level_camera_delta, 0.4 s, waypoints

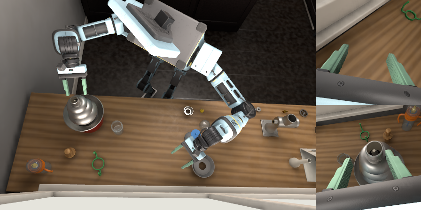R -293 883 388, 8 67 -74, -99 0 -11, 65. L 192 1029 114, -62 66 -42, -56 -1 83, 75. Base. Camera 2013, 8 93 36, 100 -9 0

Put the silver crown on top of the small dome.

R632534533502467501503 L500500500 B500500500
